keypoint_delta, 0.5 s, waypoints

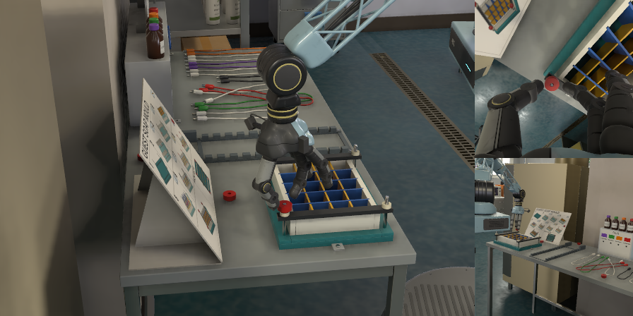R 87 734 1311, 4 100 4, 75 -5 66, 36, tips 0 -32 176, 30 102 174, 0 27 178, -30 99 173. Base. Camera 1736, -1 44 90, 100 2 0

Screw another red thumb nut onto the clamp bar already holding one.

R484465531528500478457499529t500498500i500521484m500504500r500523485 B500500500
